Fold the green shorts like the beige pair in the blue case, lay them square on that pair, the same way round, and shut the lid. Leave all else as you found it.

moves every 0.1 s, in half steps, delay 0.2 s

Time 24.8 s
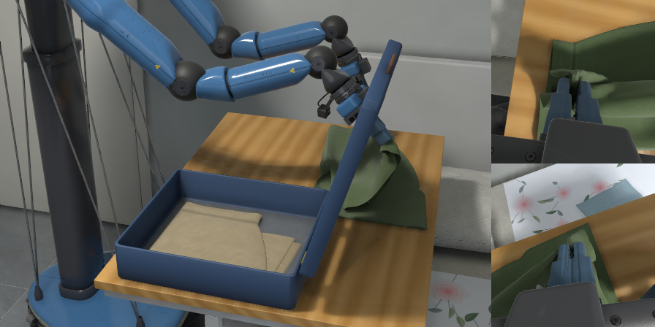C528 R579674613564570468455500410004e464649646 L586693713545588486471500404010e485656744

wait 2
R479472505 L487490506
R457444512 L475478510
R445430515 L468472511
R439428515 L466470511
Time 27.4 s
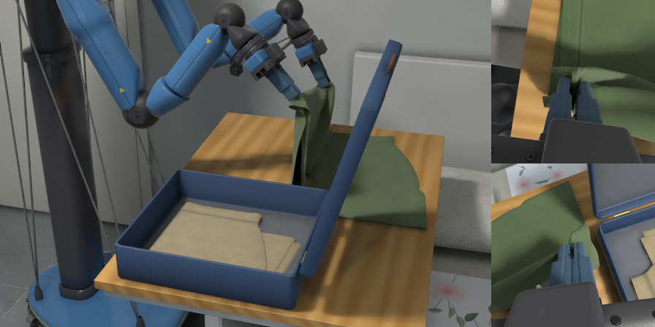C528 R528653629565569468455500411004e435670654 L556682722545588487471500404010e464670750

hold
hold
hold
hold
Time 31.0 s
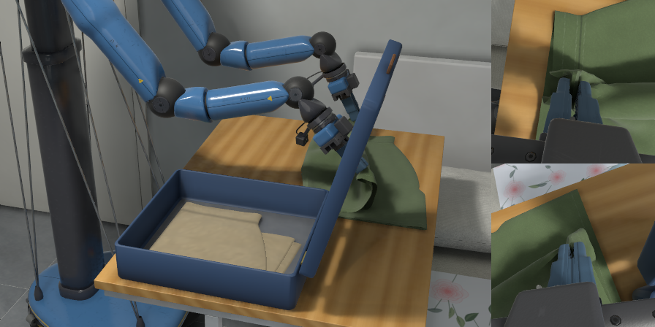C528 R568694615564570468455500411004e452660648 L579705715545588487471500404010e477662746

R524520494 L512512496
R512512496 L507506498
R503502497
hold
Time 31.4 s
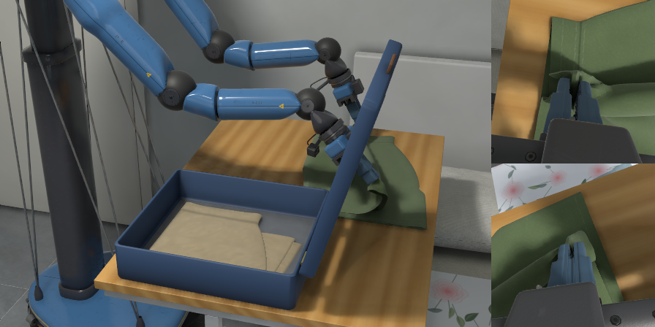C528 R575700613564569468455500411004e458655647 L583709714545588487471500404010e480660745

hold
hold
hold
hold
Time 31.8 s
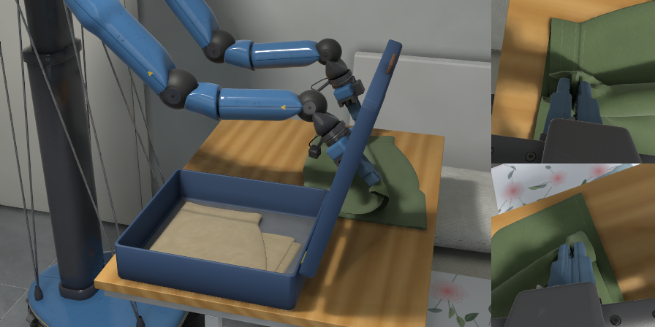C528 R575701613564569468455500411004e459654647 L583709714545588486471500404010e480660745

hold
L500498500
Re500508500 Le502506501
Re500514500 Le502514501
R500498500e500520500 L499498502e502520501
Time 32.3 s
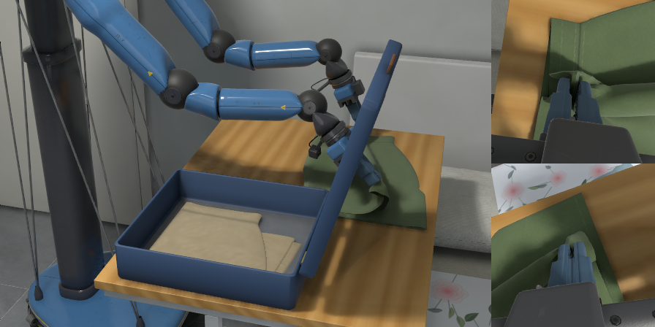C528 R575701613564569468455500411004e459654647 L583709714545588486471500404010e480660745

Re500522500 Le502522501
Re500526500 Le503524499
Re501530498 Le504528500
Re503532499 Le505530498
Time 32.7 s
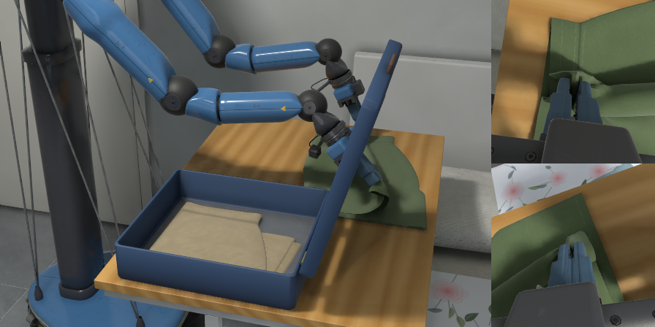C528 R575701613564569468455500411004e459659647 L583709714545588486471500404010e480664745

Re503534499 Le505532498
Re504534500 Le507532498
R501496498e505534498 Le508532497
Re505534498 Le510532497
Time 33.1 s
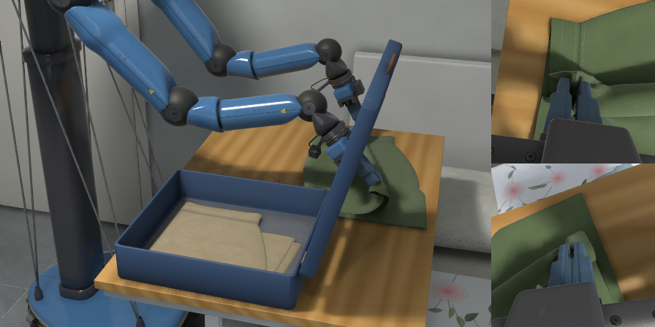C528 R575701613564569468455500411004e459666647 L583709714545588486471500404010e481671745

Re507534498 Le510532497
Re507534498 Le510532497
Re507532498 Le510532497
Re509532499 Le511530498
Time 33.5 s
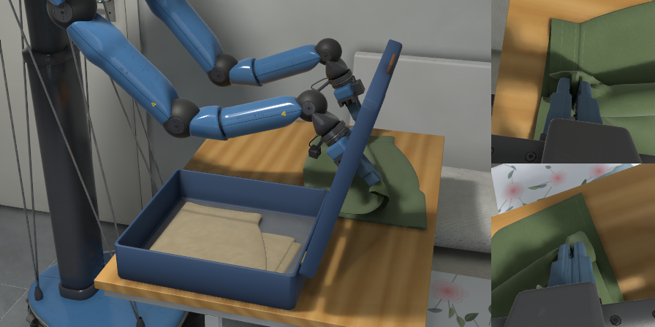C528 R575701613565569468455500410004e460674647 L583709714545588486471500404010e483678744

Re509532499 Le512530496
R498498499e510532497 Le512530496
Re510530497 Le512528496
R501498498e511528498 Le512528496
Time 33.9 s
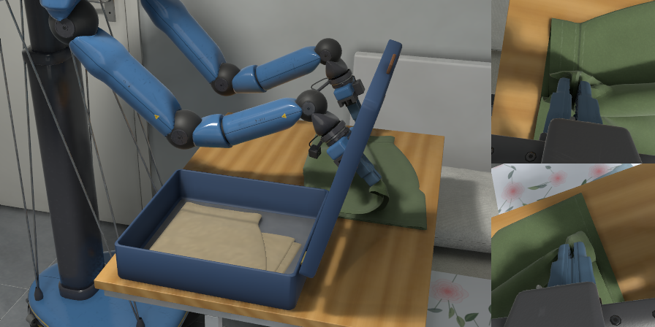C528 R575701613564569468455500411004e461681646 L583709714545588486471500404010e485685744

Re511526498 Le512526496
Re510522497 Le510522497
Re507516498 Le508516497
Re507512498 L499500502e507512498
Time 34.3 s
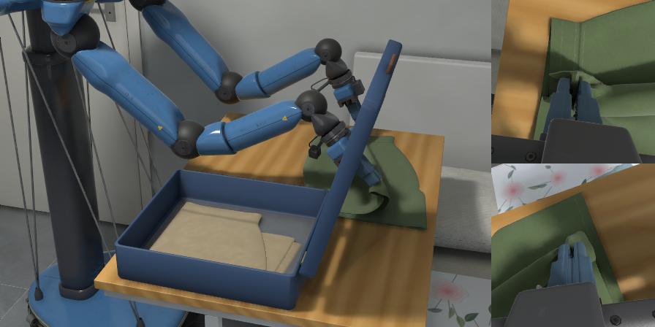C528 R575701613564569468455500411004e463688646 L583709714545588486471500404010e488691743

R498500499 Le504508500
hold
hold
hold
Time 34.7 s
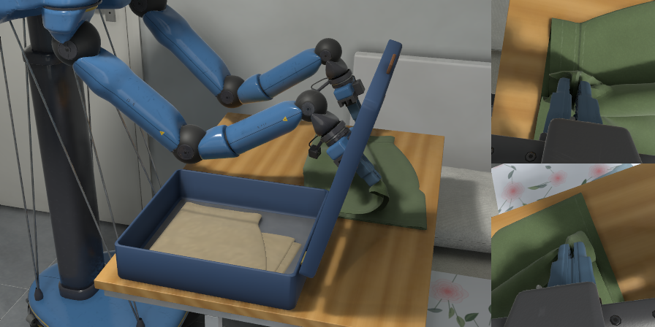C528 R575701613564569468455500411004e465691646 L583709714545588486471500404010e489694743

L500502500
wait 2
R510506497 L504504500
R519512494 L511508498
R524518494 L516510497
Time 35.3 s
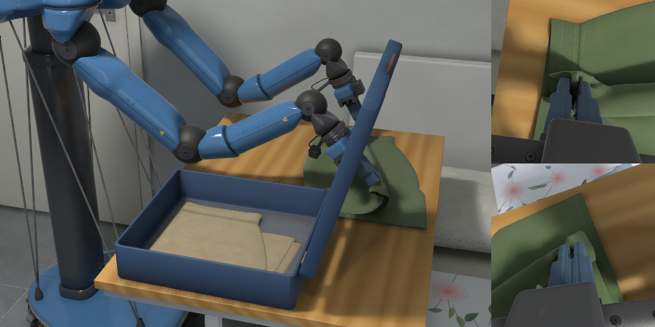C528 R575701613564569468455500411004e465691646 L583709714545588487471500404010e489694743

R526520493 L519510496
R529522492 L519510494
R529520492 L519510494
R529522492 L519512494
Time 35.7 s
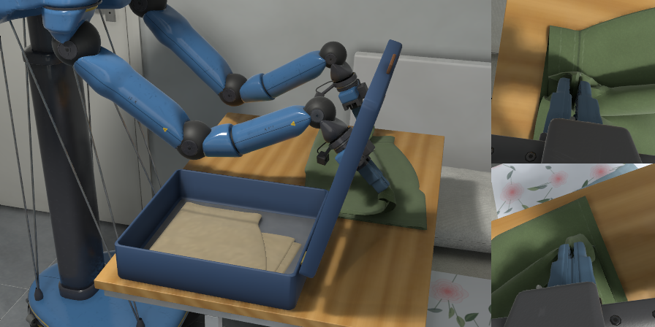C528 R581705612564569468455500411004e467688645 L587711713545588487471500404010e491693742

R531522491 L521512495
R531522492 L521512495
R528520494 L519510496
R524516492 L516508497
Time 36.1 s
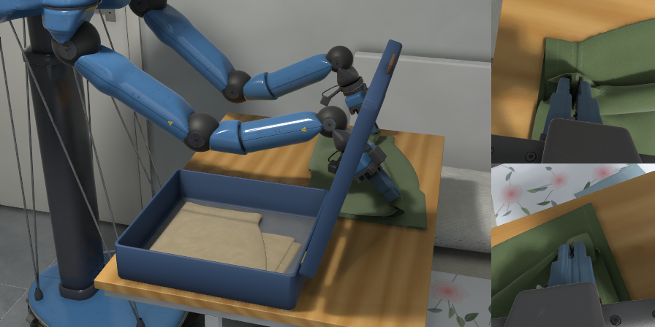C528 R588710610564569468455500411004e472682644 L591714711545588487471500404010e493690741

R520512493 L513506499
R512506496 L507504498
hold
hold
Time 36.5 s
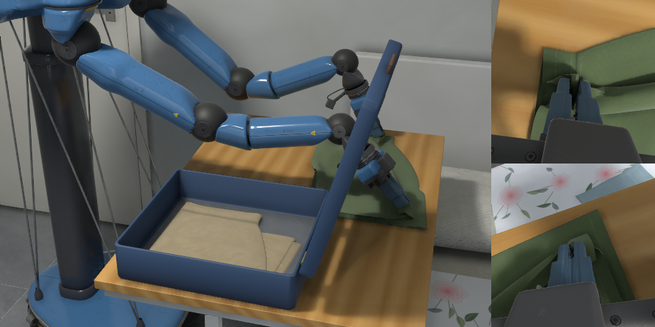C528 R593714609564569468455500411004e476675643 L595716710545588486471500404010e495687741

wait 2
R501500498500502500536 L501500503500500500530
hold
R500498500500500500500
hold
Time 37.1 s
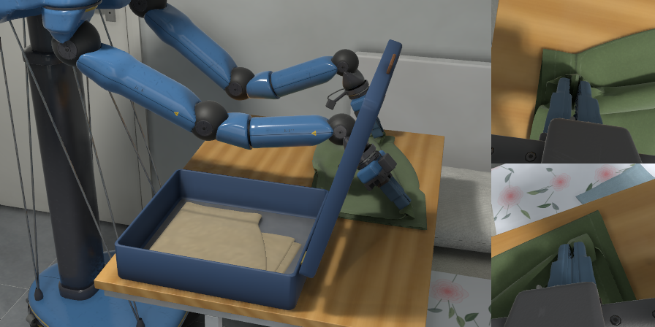C528 R593714609564570468455500411004e477673643 L595716710545588486471500404010e495687741

hold
hold
hold
hold
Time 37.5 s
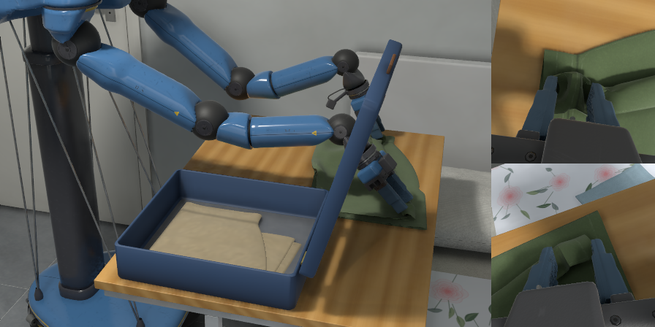C528 R593714609564570468455500411040e477673643 L595716710545588486471500404040e495687741

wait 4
R500496500 L498496499
R499488502 L498486499
R497478503 L498476499
R494470504 L500468500
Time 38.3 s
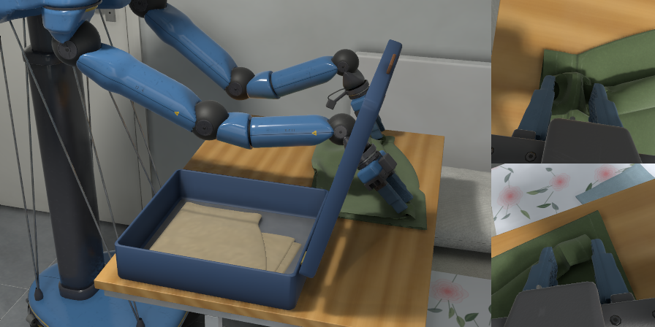C528 R593714609564570468455500411040e477673643 L595715710545588486471500404040e495687741

R492464505500500500504 L497464501500500500504
R486462508 L493462502
R481460512501498503509 L489462502501502503509
R469458518502496505500 L481460499501504503500
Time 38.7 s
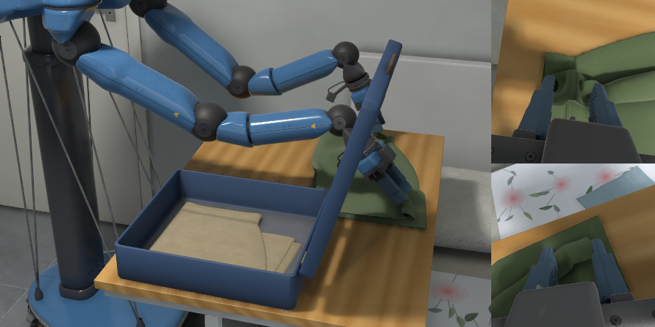C528 R592708610564570468455500411040e476675643 L595709710545588486471500404040e497686740

R457456524502494507504 L473460498500506504513
R446458529503492508500 L462464498502508505500
R440458533505492510504 L458466499504508506504
R433460535504492512500 L454470497503510508500
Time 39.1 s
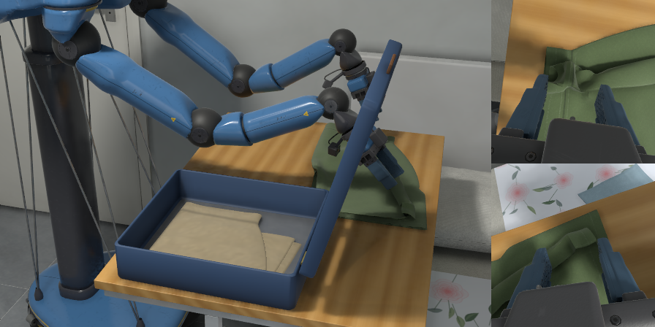C528 R585699614563572470458500409053e473680645 L591701710543589486469500405053e497685740

R433462536506490513503 L454470497503510510500
R435466535506490513500 L456474498503510508500
R444472530505492510500 L460480498502508507500
R468484518502496507500 L477490500500504504500
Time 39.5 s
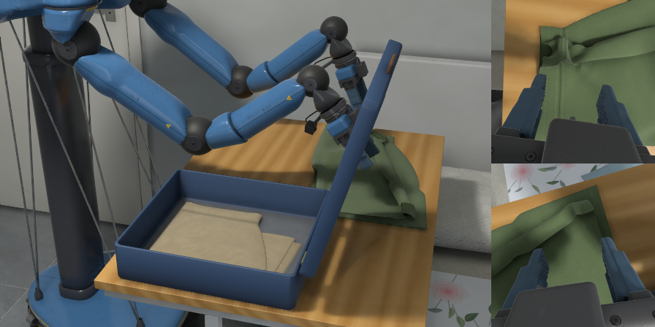C528 R571690621559578477464500407060e469685646 L581694710537592485462500408057e496685739

R490496505500498504500 L494498500499502502503
L500502500500500500500
hold
hold
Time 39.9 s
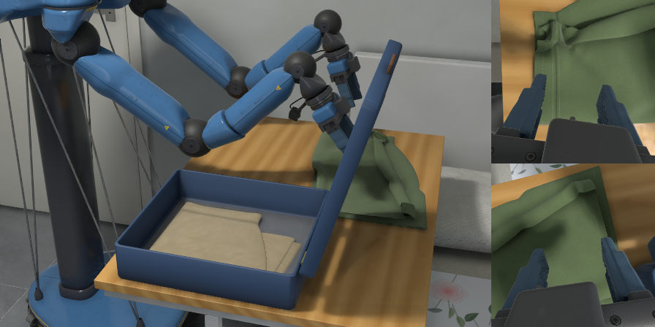C528 R563686626556581481468500405060e468687647 L575691710534593484458500409057e496686739

L500498500
hold
hold
hold
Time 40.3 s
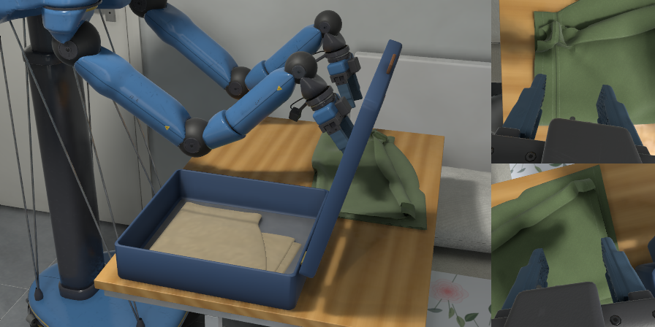C528 R563686625555581481468500405060e468687647 L575691710534593484458500409057e496686739

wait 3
R500500500 L500500500
Re496498500 Le497496501
Re493492502 Le493492502
R499500502e489488502 Le490488503
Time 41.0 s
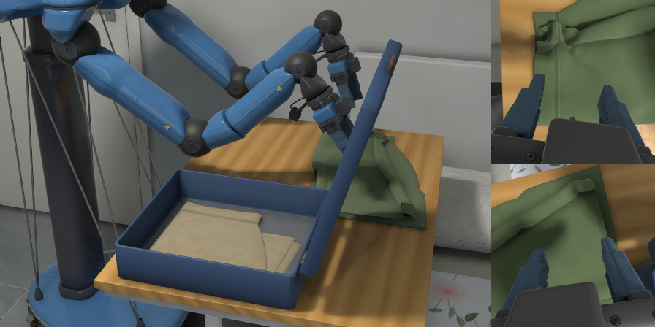C528 R564686625555581481468500405060e468687647 L575691710534593484458500409060e496686739

Re487486501 L497502501e488484504
R500500500e486482503 Le488482504
Re484480503 Le485480505
Re484478503 L500500500500500500500e485476505
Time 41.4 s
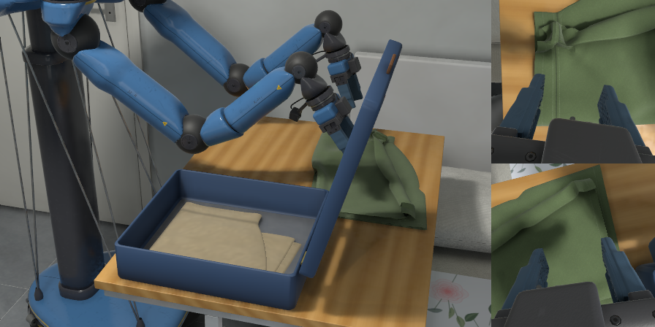C528 R564686626555581481468500405060e466684647 L575691710534593484458500409060e494683739

Re484476503 Le485474505
Re484476503 Le485476505
Re484478503 Le488476504
Re487478501 Le488478504
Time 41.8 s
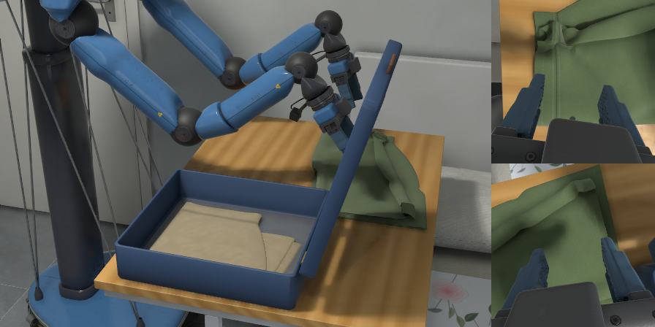C528 R564686625555581481468500405060e463679648 L575691710534593485458500409060e491678740

Re489480502 L500498500e490480503
R500498500e491484501 Le492482503
Re493488502 Le493486502
L498498499
